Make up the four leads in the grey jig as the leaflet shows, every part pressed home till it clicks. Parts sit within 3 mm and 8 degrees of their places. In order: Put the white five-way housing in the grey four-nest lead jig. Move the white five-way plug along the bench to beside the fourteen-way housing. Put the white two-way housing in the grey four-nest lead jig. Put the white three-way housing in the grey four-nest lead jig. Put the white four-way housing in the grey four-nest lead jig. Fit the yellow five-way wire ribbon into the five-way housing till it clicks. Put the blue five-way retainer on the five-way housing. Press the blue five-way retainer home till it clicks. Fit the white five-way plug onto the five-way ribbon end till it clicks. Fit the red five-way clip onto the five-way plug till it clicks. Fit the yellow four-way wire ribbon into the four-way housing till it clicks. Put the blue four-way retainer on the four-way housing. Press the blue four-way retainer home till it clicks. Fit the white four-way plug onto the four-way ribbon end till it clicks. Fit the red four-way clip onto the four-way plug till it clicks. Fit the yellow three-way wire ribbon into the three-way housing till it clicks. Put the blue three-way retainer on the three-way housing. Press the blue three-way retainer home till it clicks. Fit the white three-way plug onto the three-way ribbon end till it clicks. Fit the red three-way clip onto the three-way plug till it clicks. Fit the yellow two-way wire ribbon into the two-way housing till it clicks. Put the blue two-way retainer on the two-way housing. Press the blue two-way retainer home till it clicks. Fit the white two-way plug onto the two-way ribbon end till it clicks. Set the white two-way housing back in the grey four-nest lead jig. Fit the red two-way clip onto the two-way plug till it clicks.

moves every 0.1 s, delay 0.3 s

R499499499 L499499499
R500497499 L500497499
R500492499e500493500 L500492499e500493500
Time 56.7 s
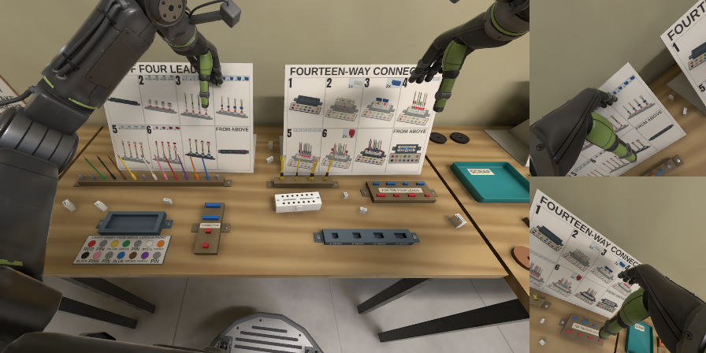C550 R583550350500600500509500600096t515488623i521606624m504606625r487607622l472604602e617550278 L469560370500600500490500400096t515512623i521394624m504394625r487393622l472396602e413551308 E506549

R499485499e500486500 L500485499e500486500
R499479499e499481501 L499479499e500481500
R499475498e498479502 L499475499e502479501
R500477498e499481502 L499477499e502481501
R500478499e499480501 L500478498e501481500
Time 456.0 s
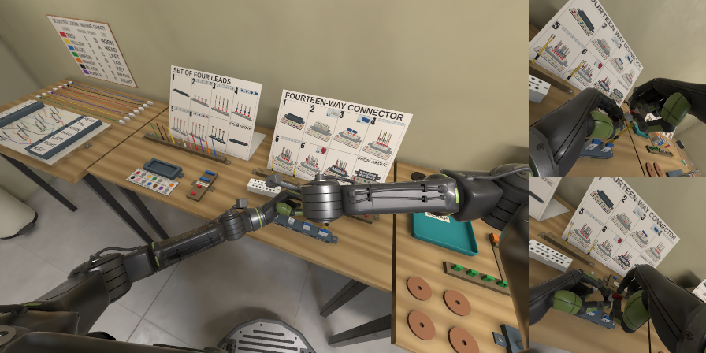C549 R534621332503600509542491590003t517533606i518560607m507544569r490541560l478540555e598565297 L532628333597504475475504403000t514458624i523447625m506446625r490457556l478458551e419615279 E506549

R501497500495495501500r500500502e506494497
R500497500497497501500m500500502
hold
Rm500500502r500501501l501499501
Rr500501501
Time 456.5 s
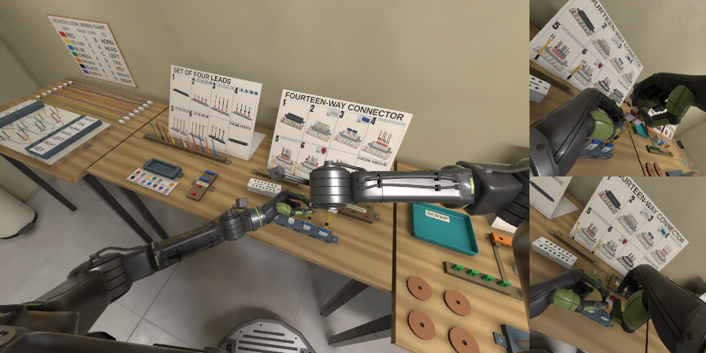C549 R534618333500600501535499594003t517534606i518560607m507544572r490539565l478540558e601561296 L532627333597504475475504403000t514458624i523447625m506446625r490457556l478458551e419614279 E506549

hold
Rt500504500i500496500
hold
Ri500495500
Rt500502500i500495500
hold
Rt500502500i500496500
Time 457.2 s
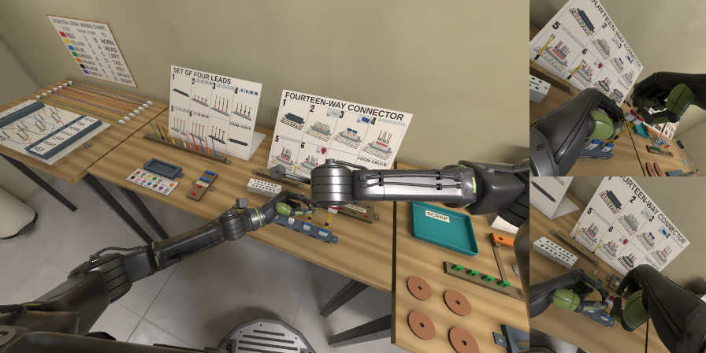C549 R534618333500600501535500594000t517537606i518557608m507544574r490540566l479539559e601561296 L532628333597504475475504403000t514458624i523447625m506446625r490457556l478458551e419615279 E506549

Rt500503500i500497500
Rt500503500
Rt500504500
Rt501502499i501497498m500500499
Ri501496498m500500497r500500498l500500498
Rt501502498r500500497
Rm500500497r500500497l501500497
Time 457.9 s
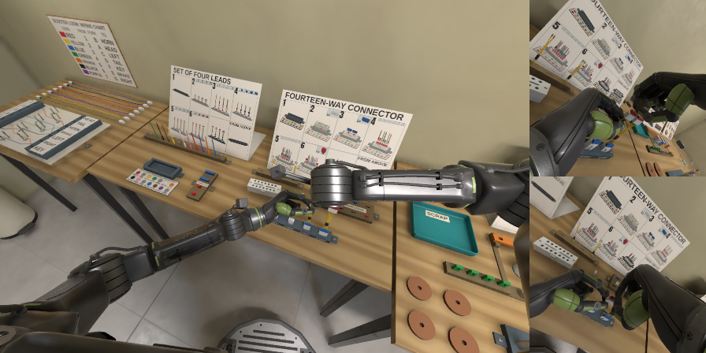C549 R534618333500600501535500594000t517541607i519552609m507544574r490540566l479539559e601561296 L532628333597504475475504403000t514458624i523447625m506446625r490457556l478458551e419615279 E506549

R500500499m500500497r500501498l501501498
R500501499r500501498l500501498
R500503499499500500500
R500505499t500502499i500498499m500500499
R500506498
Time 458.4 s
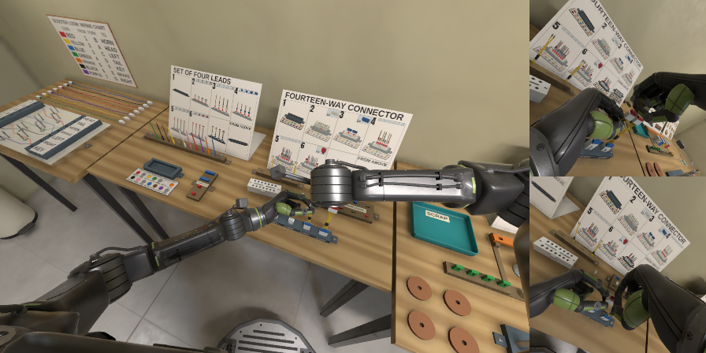C549 R534619333500600501535500594000t518540606i520551608m507544570r490540562l479540556e601561296 L532628333597504475475504403000t514458624i523447625m506446625r490457556l478458551e419615279 E506549

R500507498t500501499
R500507498t501504498i501495497
R500508498t501508496i502492494m500500498r500501498l500500498
R500508498i502491494m500500497r500500497 Lt505487496i499506498m499508496
R500508498t501509497r500501497l501501498
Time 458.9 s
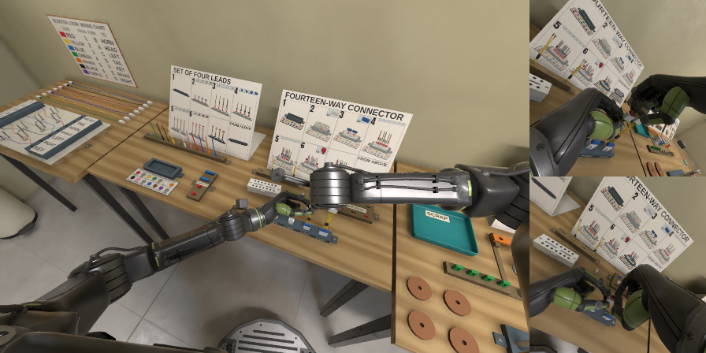C549 R534621333500600500535500594000t517540605i519551608m507544568r490541561l478540555e601563296 L532629333597505475475503403000t512458624i523447625m506446625r490457556l478458551e419615279 E506549

R501508497m500500497r500501497l501501498
hold
R501506498m500501498l500501498
R501504498r499501499
R501501498
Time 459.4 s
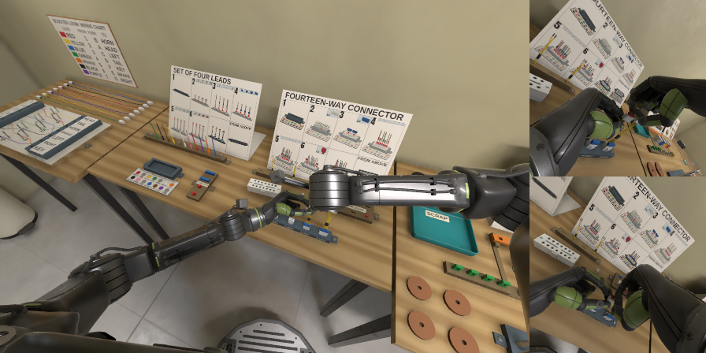C549 R533622333499600500535500594000t517540604i519551607m507544565r490542557l479541552e601564296 L532629334597505475475503403000t512458624i523447625m506446625r490457556l478458551e419615279 E506549

R501498499500500499500 Lt506486495
R501497499
R500496499
R500494499
R500493499
R500494499
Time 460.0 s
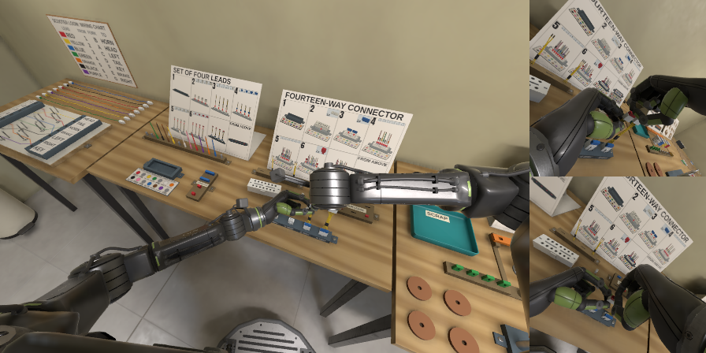C549 R534621333500600500535500594000t517541605i519551607m507545563r490543556l478542551e601563296 L532628333597504475475504403000t513458624i523447625m506446625r490457556l478458551e419615279 E506549

hold
hold
hold
hold
hold
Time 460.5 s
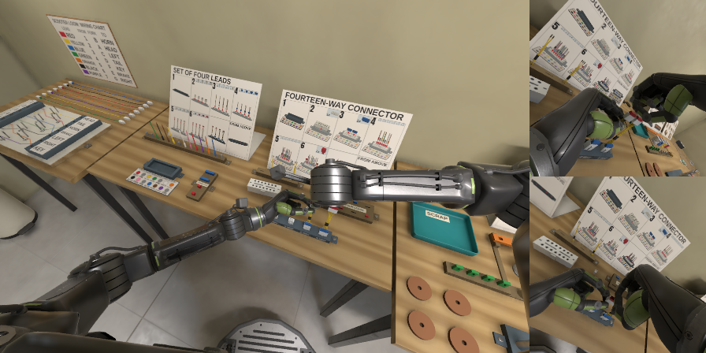C549 R534619333500600500535500594000t517541605i519551608m507545563r490543556l478542551e601562296 L532627333597504475475504403000t514458624i524447625m506446625r490457556l478458551e419615279 E506549

hold
Rt501503498i501496497m500501497r500501498l499501498
Rt501500500i501499499m500500499r500500499l500500499
Rm500499502r500499502l501499502
Rm500499505r500499504l501498504
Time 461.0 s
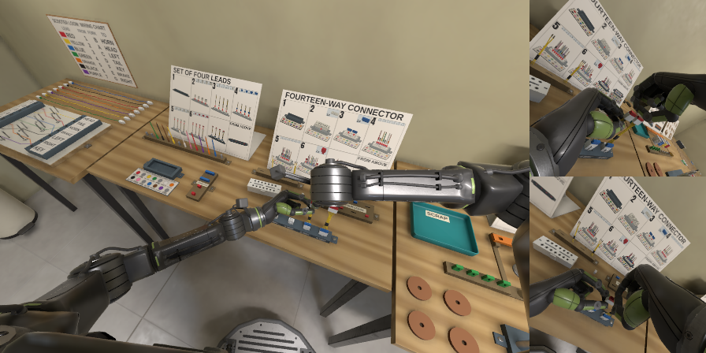C549 R534618333500600500535500594000t517541605i519551608m507545563r490543556l478542551e601562296 L532628333597504475475504403000t514459624i524447625m506446625r490457556l478458551e419615279 E506549

Rt500500499m500499504r500499504
Rm500499503l501499502
hold
Rl501500501 L499501498498500501500
Rm500500501r500500501l500500501 L499503497496500501500
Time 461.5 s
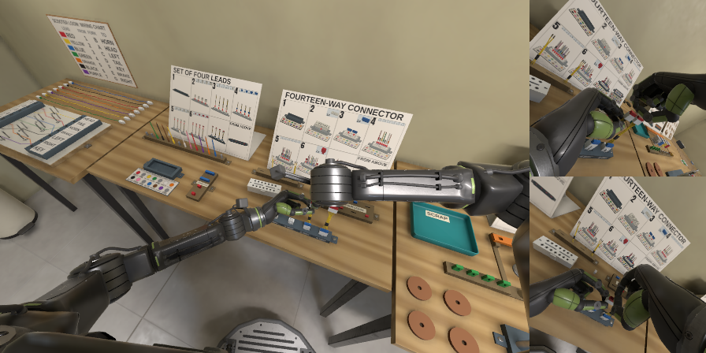C549 R534618333500600500535500594000t517540606i520552608m507544566r490542559l478541553e601562296 L532628333597504475475504403000t514459624i524447625m506446625r490457556l478458551e419615279 E506549

L499502498497500501500
hold
Rt501502500
hold
L500499499
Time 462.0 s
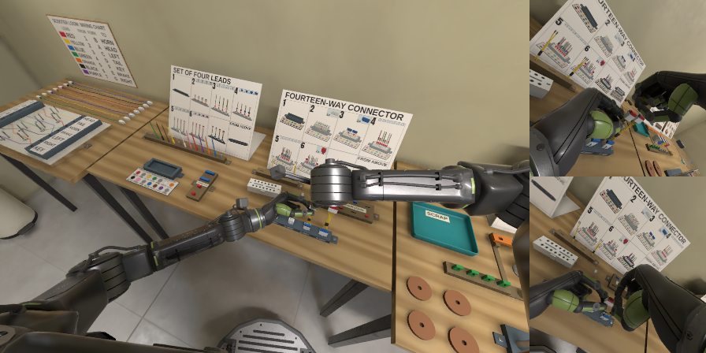C549 R534619333500600500535500594000t517539605i520551607m507544568r490542561l478540555e601562296 L532629333597504475475500403000t515459624i524447625m506446625r490457556l478458551e418614280 E506549

hold
hold
Lt502487495i498507497m500507496
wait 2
L500499499501500499500
L500499499502500499500
L500500499502500499500
L500499499
hold
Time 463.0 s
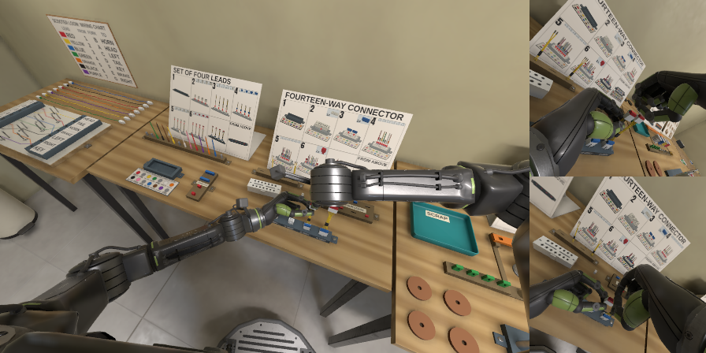C549 R534619333500600500535500594000t518540606i520551607m507544568r490542561l478540555e601562296 L532629333597504475475501403000t514459624i523447625m506447625r490457556l478458551e419614279 E506549

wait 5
Lt503490496i499505498m500504498
Lt503492498i500504499m500503499
Lt502494498i500503499l501501500
Lt501495499i500502499m499502499r500501501l501501501
Lt501496499r500501502l501501502
Lm500501499r500501503l500501503
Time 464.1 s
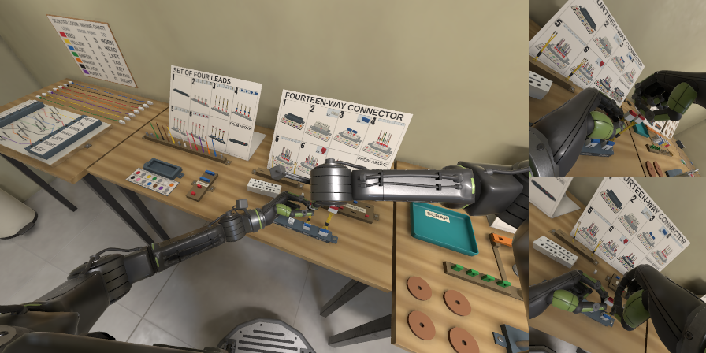C549 R534619333500600500535500594000t518540606i520551607m507544568r490542561l478540555e601562296 L532629333597504475475502403000t515459624i524447626m507446625r490457556l478458551e419615279 E506549

Lt501496499r500501503
Li499502500r500501503l500501502
Lt501497499i499501500m500501500
Lt500499500i500501500r500500499l501500500
Lt500501500i500499499m500499500l500499499
Lt500503500i500497500m500497500
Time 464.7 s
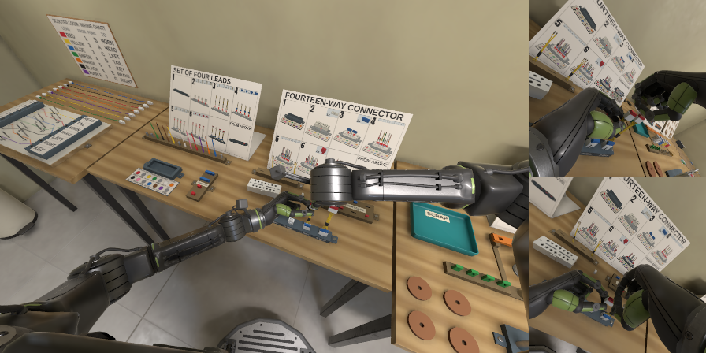C549 R534619333500600500535500594000t518540606i520551607m507544568r490542561l478540555e601562296 L532629333597504475475502403000t514460625i524446626m506446625r490459560l478460554e419615279 E506549

Lt500505500i500494500m500495500r500499499
Lt501507500i500494500m500495500r500500502l501501502
Lt501505500i500497500m500497500r500502503l501502503
Lt501502500r500502504l500500503
Lr500502503l500500503
Lr500500502l500500502
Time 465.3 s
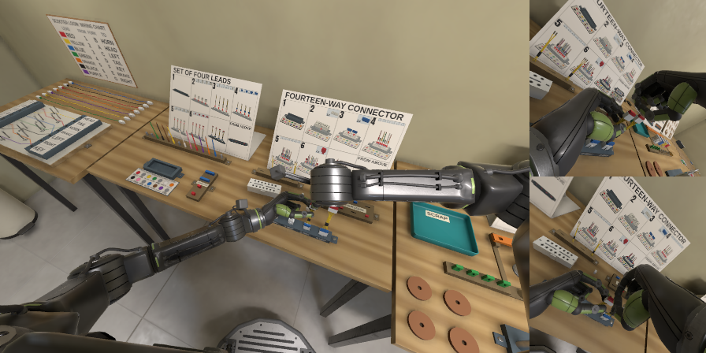C549 R534619333500600500535500594000t518540606i520551607m507544568r490542561l478540555e601562296 L532629333597504475475502403009t514465625i524441625m506441625r490458559l478459554e419615279 E506549

Lr500500502
Ll500500501
Lr500500502
R500498499 L499499500r500499501
R500496499 L493499502l501501501
R500494499 L486499505
R499495499 L484499505
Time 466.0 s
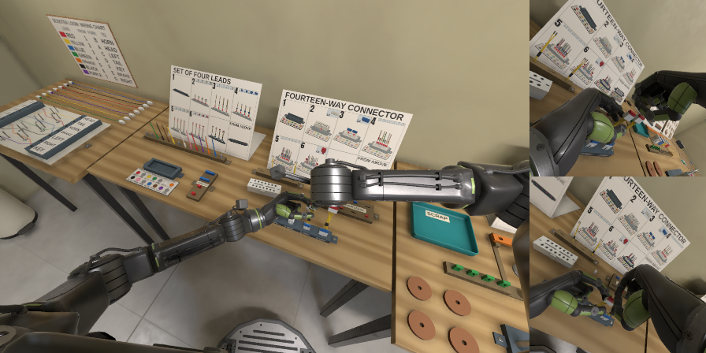C549 R534618333500600500535500594000t518540606i520551607m507544568r490542561l478540555e601562296 L532629333597504475475502403012t515467625i524440626m507440625r490460565l478460559e419615279 E506549

L486499504
L492499502
hold
hold
hold
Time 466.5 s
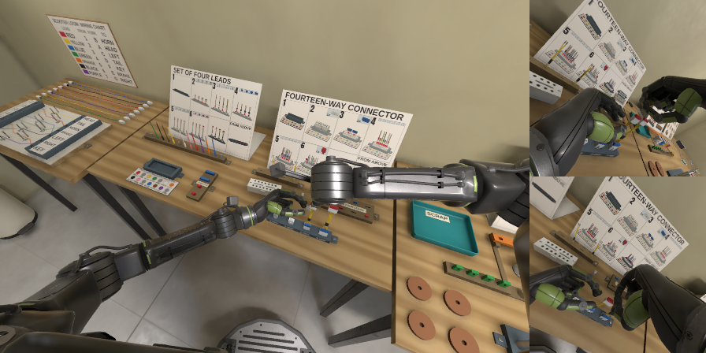C549 R534617333500600500535500594000t518540606i520551607m507544568r490542561l478540555e601561296 L525629335597504475475502403012t515467625i524440626m507440625r490460566l479461560e415613279 E506549

hold
R500499499
Lt500504501i500493502m499503498
Lt499518502i498478503m499514485
Lt500533501i495465501m499518467
Rt500501499 Lt500537498i495465497m499510459
Lt500528496i493477495m500501469
Lm501499484
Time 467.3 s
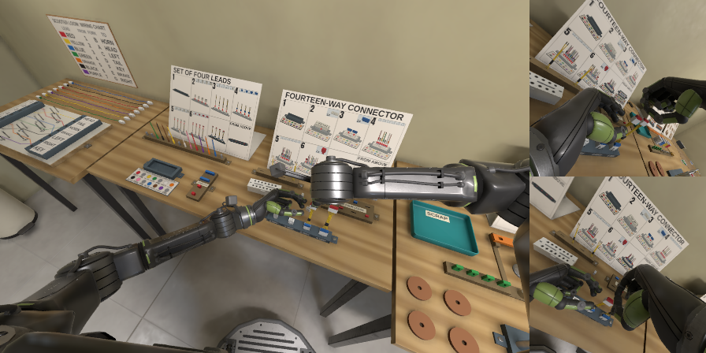C549 R534617333500600500535500594000t518540606i520551607m507544568r490542561l478540555e601561296 L525629335597504475475502403020t515473626i524431628m506445620r490460566l479461560e415613279 E506549

Rt500501500 Lt500506498m501500493
Lm501501497
hold
Rt500498504i498504506
Rt501483515i497521517m499500502r500499501
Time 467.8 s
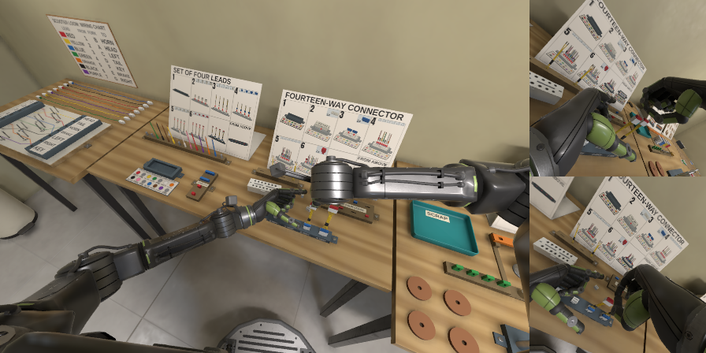C549 R534617333500600500535500594000t517540605i520551607m507544568r490542561l478540555e601561296 L525629335597504475475502403071t515511623i515395624m506456576r490460566l479461560e415613279 E506549

Rt497465519i495542518m499500504r500500502l501500502
Rt497456512i497544508m500500505r500500502l501499503
Rt500466503i499528499m500500504r500500502l500499504
Rt500482498i500514496r500500502
Rt500493498i500506498r500500502l500500502
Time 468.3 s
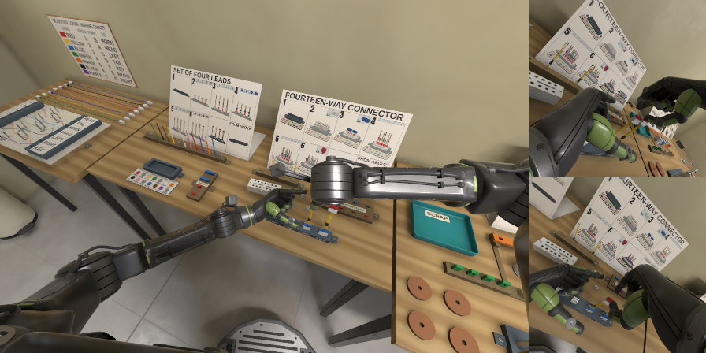C549 R534617333500600500535500594021t517523621i516575626m506543570r490541562l479540555e601561296 L525629335597504475475502403072t515512623i515395624m506457574r490460566l479461560e415613279 E506549

hold
Rr500499501
Rr500499501
hold
hold
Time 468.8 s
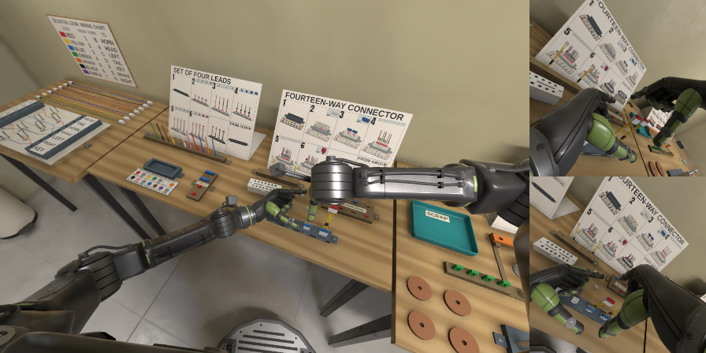C549 R534617333500600500535500594070t516488623i515602625m506543574r490541565l478539559e601561296 L525629335597504475475502403072t515512623i515395624m506457574r490460566l479461560e415613279 E506549

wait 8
Le499496505
Le498492509
Le497491511
Le497491511
Le498490511
Le498489511
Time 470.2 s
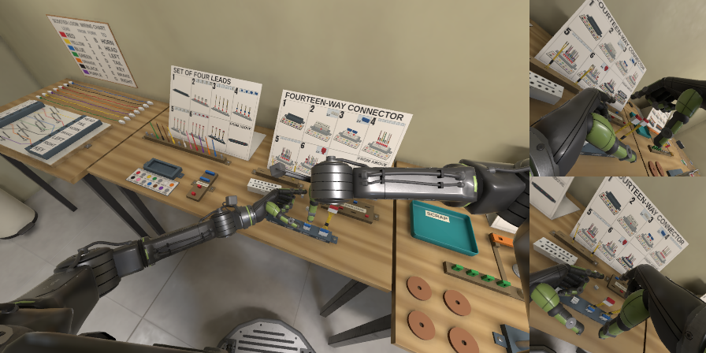C549 R534617333500600500535500594070t515488623i515603625m506543574r490540566l479539560e601561296 L525629335597504475475502403072t515512623i515395624m506457574r490460566l479461560e414611281 E506549

Le499489512
Le499488513
Le499487514
Le500486514
Le501485515
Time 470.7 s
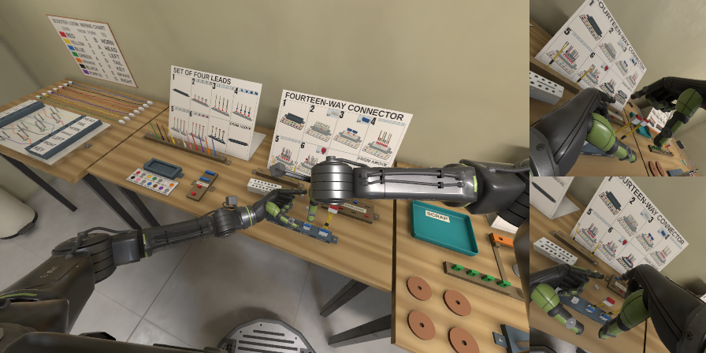C549 R534617333500600500535500594070t515488623i515603625m506543574r490540566l479539560e601561296 L525629335597503475475502403072t515512623i515395624m506457574r490460566l479461560e412604288 E506549

Le502483516
L500500499e503482517
L500499499e505480518
R505496499500502501500t500516502i500489501 L500498502501500503500t500484502i500510502e505480517
R516491497501505502500t500518502i500488501 L500496508502500507500t500483502i500511502e501483512
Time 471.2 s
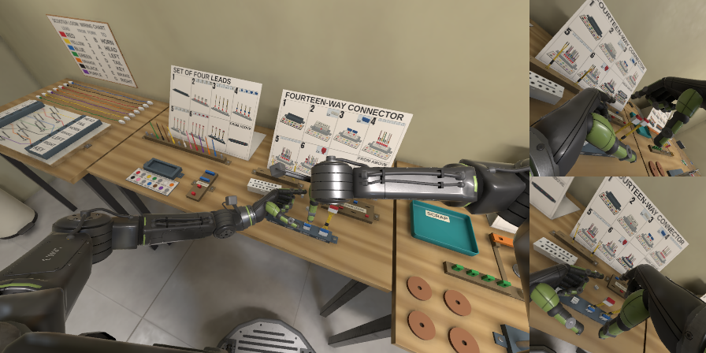C549 R534617333500600500535500594070t515488623i515603625m506543574r490540566l479539560e601561296 L525629335597503475475502403072t515512623i515395624m506457574r490460566l479461560e412598294 E506549

R529488496502509504500i500488500 L500495513503500511500t500485501i500513501
R541488497503513505500t500511500i500490500e531494474 L500493518504500515500t500490500i500511500
R548492498503515506500t500512500i500489500e533494468 L501491521505501517500t500489500i500510500
R551499500503515505500t500512500i500489500e532497465 L502490521505501517500t500487500i500510500
R550505501504515505500t500510500i500489500 L503490521505501517500t500489500i500510500
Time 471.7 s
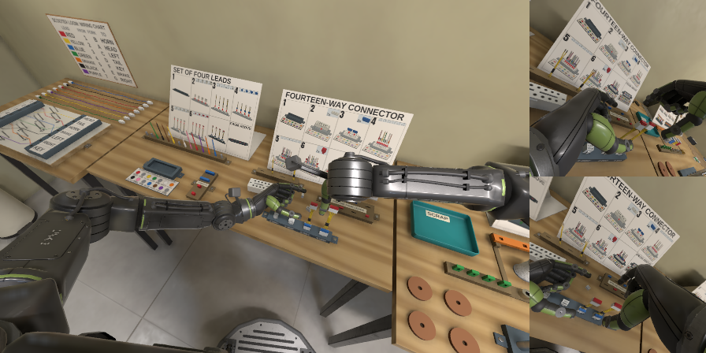C549 R545613332495600503547500589044t516506625i515588626m506543574r490540566l479539560e611559288 L525628341595519476475502403045t515494625i515411626m506457574r490460566l479461560e413587301 E506549

R548511502504516505500t500508500i500488500 L502490520505501518500t500491500i500510500e504512496
R547515503504516504500t500509500i500488500 L500490521505500518500t500491500i500512500e507512497
R546519504504515503500t500509500i500494500 L499492521505500518500t500491500i500512500e511498506
R544521504505515503500t500504500i500496500 L500490522506500517500t500497499i500506499e514485514
R542524504505515503500t500501499i500496499 L501490522506500517500t500497499i500505499
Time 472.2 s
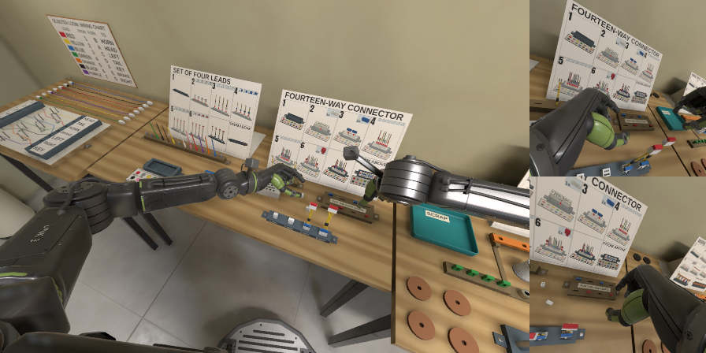C549 R569616334487599511568501573021t515521625i515571626m506543574r490540566l479539560e623560273 L525625352584548477472501404023t515479625i515425626m506457574r490460566l479461560e413586303 E506549

R539525504505515502500t500505498i501492498m500500499r500500499l500500499 L501490521505500518500t500495499i500506499
R536525503505514502500t500502500i500499500m500500501r500500501l501500500 L501490521505500518500t501489497i501512497m500500497r500500498l500500498
R529521502504511501500m500500501r500500501 L501490521506500517500t500501500i500501500m500499500r499500500l500499500
R520515500503508501500 L501490520506500517500t500503501i499496501m500500501r500500501
R511509499502505500500 L501491520506501518500l500500501
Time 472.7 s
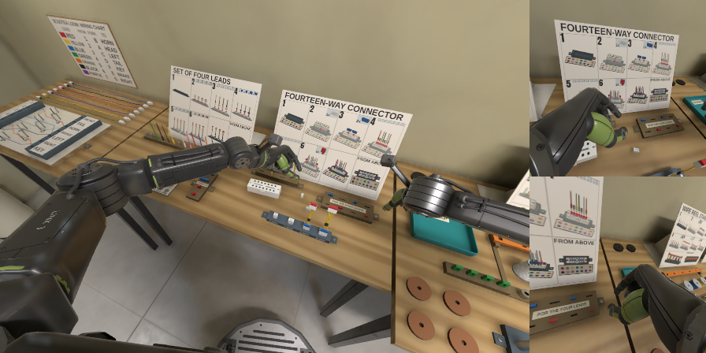C549 R592629338486596522586500551008t516529624i516562625m506543573r490540565l478539559e629563261 L525621365564575482472501404008t515470624i516438625m506457574r490460566l479461560e420579309 E506549

R504503499 L501491521506501518500
L502495519505500517500
R498499499500500500500 L502502514505500515500
L501509508504500512500
L499513503503500507500
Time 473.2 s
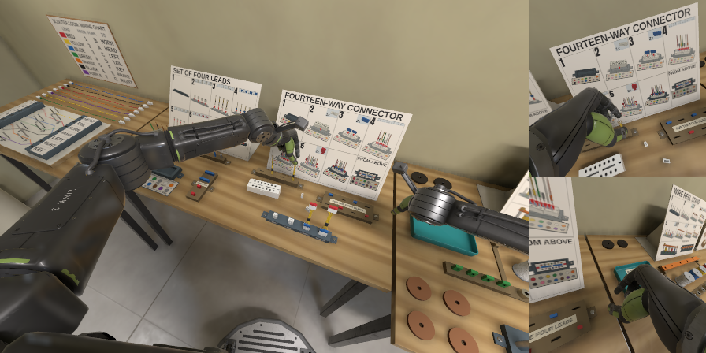C549 R601636339488595527591500542010t515529625i515565626m506543574r490540566l479539560e630566258 L524618378532594490471500404010t515471624i515436625m506457575r490460566l479461560e437566317 E506549

L498511500e506502500
hold
L499500499
hold
hold
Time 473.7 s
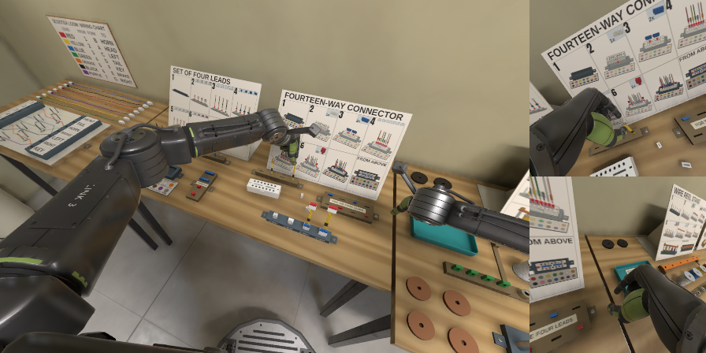C549 R601636337488595527591500541010t515529625i515565626m506543574r490540566l479539560e629565256 L526623379521598494469500405010t515471624i515436625m506457575r490460566l479461560e443566318 E506549

hold
hold
L498499499
hold
hold
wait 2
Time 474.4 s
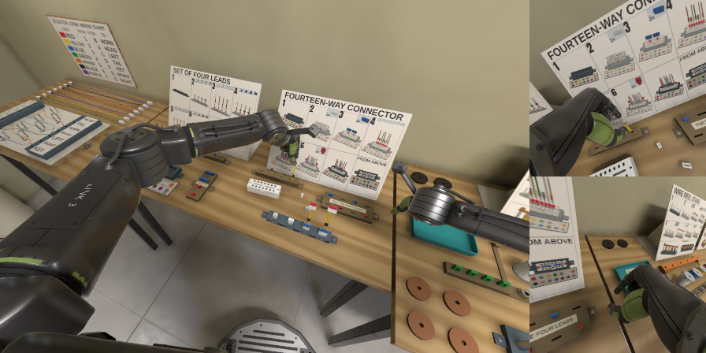C549 R600636339487595527591500542010t515529625i515565626m506543574r490540566l479539560e630566258 L524623380521598494471501404010t515471624i515436625m506457575r490460566l479461560e443566318 E506549

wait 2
L499505497
L500513497500501500500
L500520497
L500523498
L499525498500500499500
L499525499
L499521499
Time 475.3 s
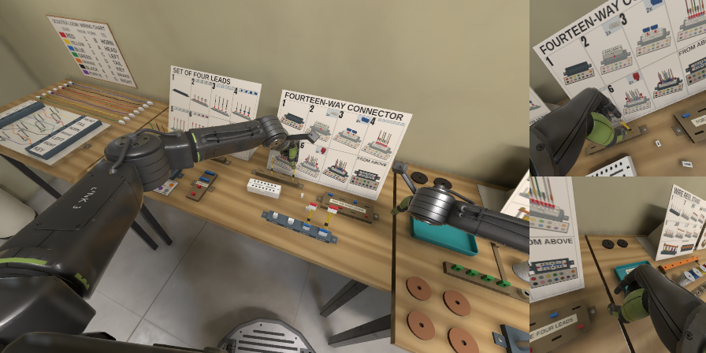C549 R600636339487595527591500542010t515529625i515565626m506543574r490540566l479539560e630566258 L524630380521598494470500405010t515471624i515436625m506457575r490460566l479461560e444571317 E506549

L499516499
L499508499e505502500
hold
hold
hold
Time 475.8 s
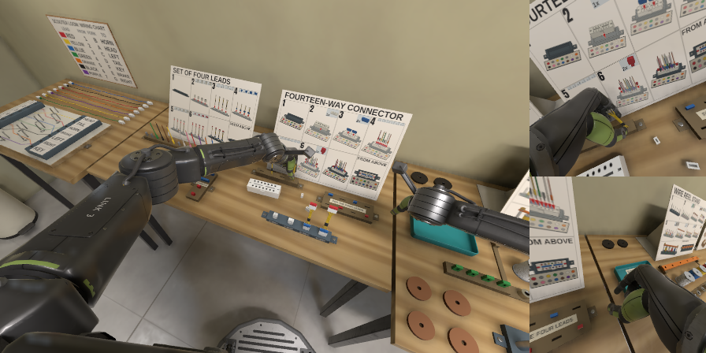C549 R600636339487595527591500542010t515529625i515565626m506543574r490540566l479539560e630566258 L524642380521597494470500405010t515471624i515436625m506457575r490460566l479461560e446576316 E506549

L498499499t500495500i501504500
hold
Lt500495500i501505500
Lt500496500i500504500
Lt500496500i500504500
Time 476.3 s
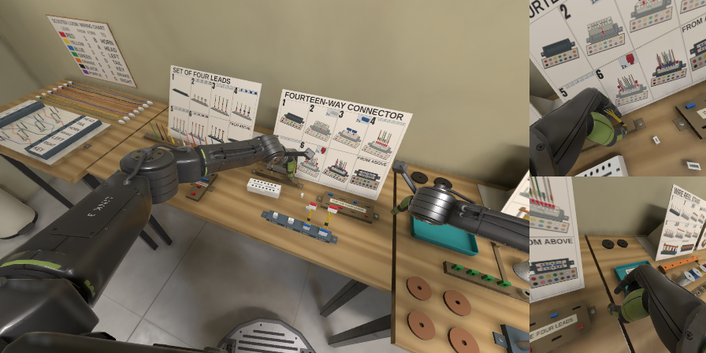C549 R600636339487595527591500542010t515529625i515565626m506543574r490540566l479539560e630566258 L524642380521597494470501405006t515469624i516438625m506457575r490460566l479461560e446575316 E506549

Lt500496500i500505500
Lt500496500i501505500
Lt500496500i501505500
Lt500499499i500502499
Lt500494498i501506498m500500498r500500498l500500498
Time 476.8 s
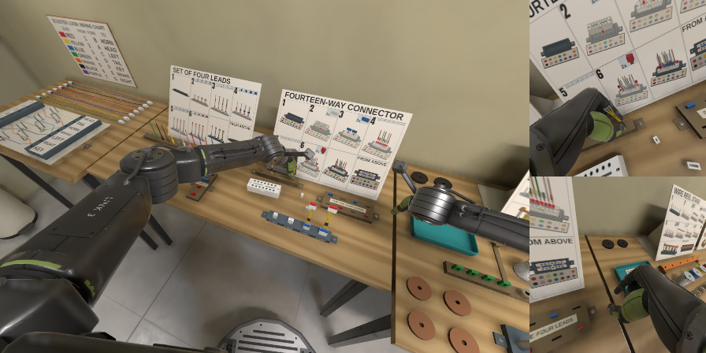C549 R600636339487595527591500542010t515529625i515565626m506543574r490540566l479539560e630566258 L524642380522597494470501405000t515462624i516445626m506457575r490460566l479461560e446575316 E506549

Li501506497m500500497r500500497
Lt501490497m500500497l501500497
Lt501491498m500500497r500500497
Lm500500497r500500497l501500498
hold
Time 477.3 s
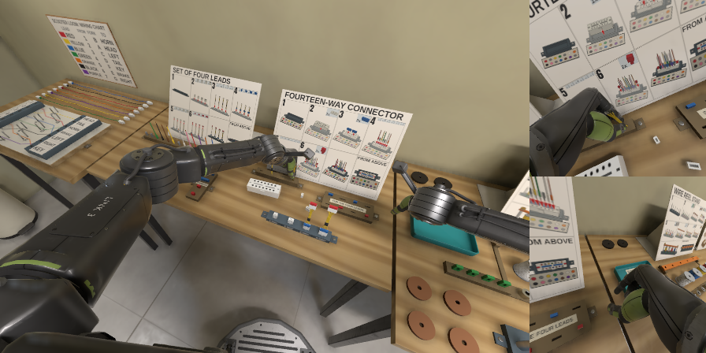C549 R600636339487595527591500542010t515529625i515565626m506543574r490540566l479539560e630566258 L524642380522597494470501405000t515463625i517449625m506457571r490460563l479461557e446575316 E506549

L499498499m500500497r500499498l500499498
L499492499
L499486499
L499482499m500499499r499499499l500499499
L498481496
L496482481
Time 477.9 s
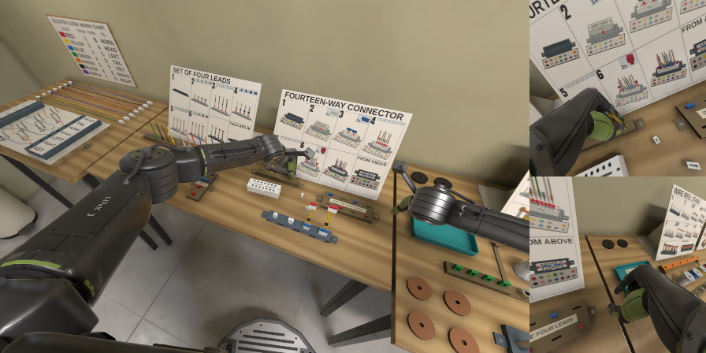C549 R600636339487595527591500542010t515529625i515565626m506543574r490540566l479539560e630566258 L524641380521597494470500405000t515463625i517449625m506456567r491459560l479460554e446575316 E506549

L494485465499499500500
R499498499 L493491454e476494499
L492495448499499501500
L492495445499499501500t502490497
L493494446498499501500
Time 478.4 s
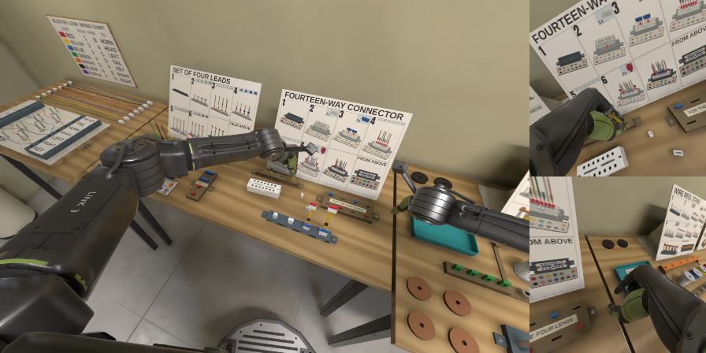C549 R601635337488595527591500541010t515529625i515565626m506543574r490540566l479539560e629565256 L524631369522597493470500405000t515463625i517449625m506456566r490458559l479459554e436570316 E506549

L493497451498499500500
L494503458e493505497
L496511475
L498515491499500501500
L499511498
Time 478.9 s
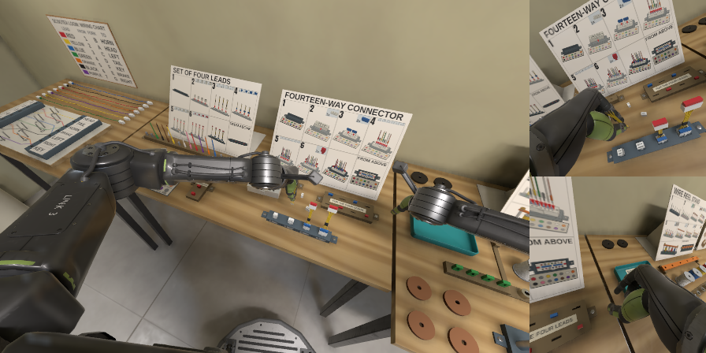C549 R600636339487595527591500542010t515529625i515565626m506543574r490540566l479539560e630566258 L521629345521597493473499404000t516463625i517449625m506456566r490458559l479459554e428572314 E506549

hold
hold
hold
hold
hold
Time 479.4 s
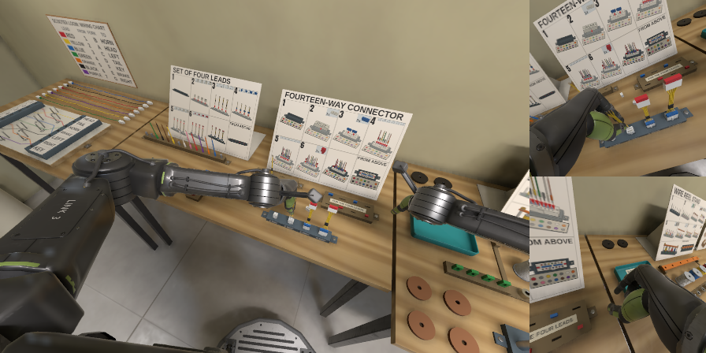C549 R600636339487595527591500542010t515529625i515565626m506543574r490540566l479539560e630566258 L520634339521598492473498404000t516463625i517449625m506456566r490458559l479459554e427575313 E506549

hold
L500500498
L501501498
L501501498
hold
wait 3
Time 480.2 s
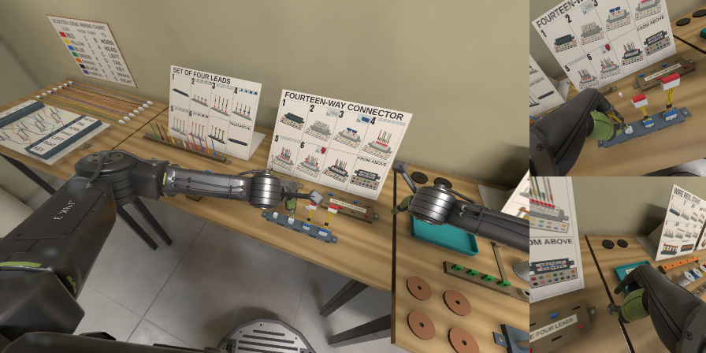C549 R600636339487595527591500542010t515529625i515565626m506543574r490540566l479539560e630566258 L521635338521598492473498404000t516463625i517449625m506456566r490458559l479459554e428575313 E506549

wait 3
L499499500
L499500500
L499501499
L499502499
L499503499
L499503499
L499502499
hold
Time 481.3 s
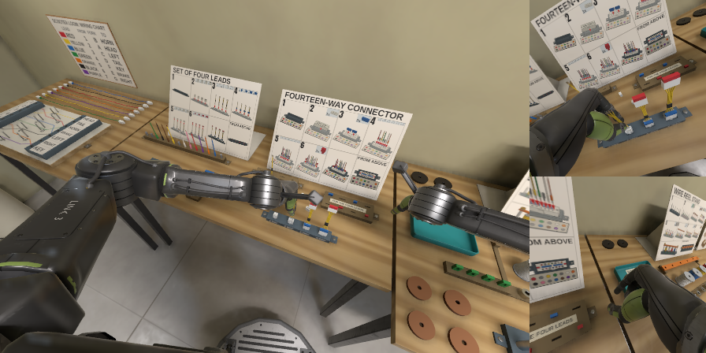C549 R600636339487595527591500542010t515529625i515565626m506543574r490540566l479539560e630566258 L521636338521598492473498404000t516463625i517449625m506456566r490458559l479459554e428576313 E506549

hold
L499499499
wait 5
Lt502482493i501509496
Lt504472488i504519491
L499501499t505465483i506527486m500500499r500499498l500500499
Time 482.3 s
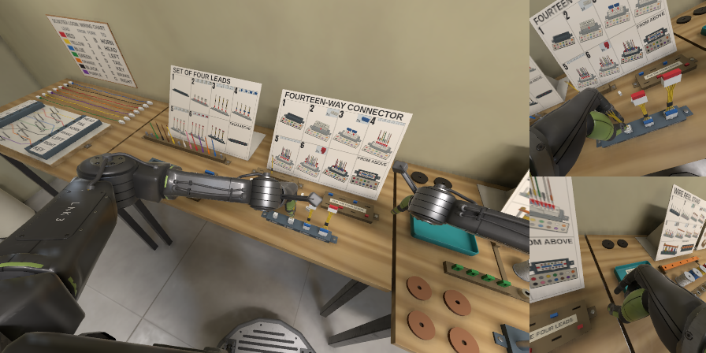C549 R600636339487595527591500542010t515529625i515565626m506543574r490540566l479539560e630566258 L521637338521598492473498404000t516463625i517449625m506456566r490458559l479459554e428577313 E506549

L499503499i506528484m500500498l500500498
L499504498t505469484i506531483m500500497r500499498
L499505498r500499498
L498506498i506530484l500499499
L498508498
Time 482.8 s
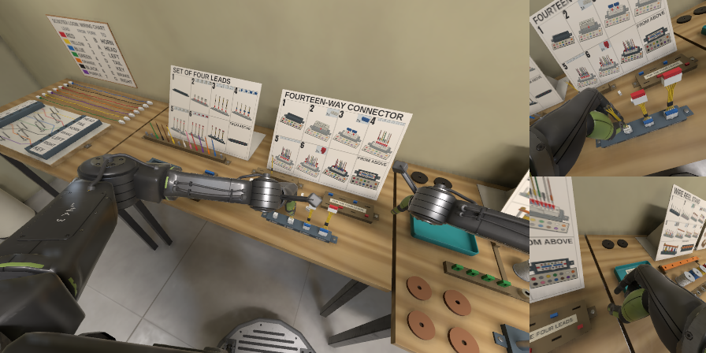C549 R600636339487595527591500542010t515529625i515565626m506543574r490540566l479539560e630566258 L521638338521598492473498404000t515459624i516447626m506455565r490458558l478459552e428577313 E506549

hold
hold
hold
L498505498t504476489i505525488m500499499
L498502498t503481492i503520491
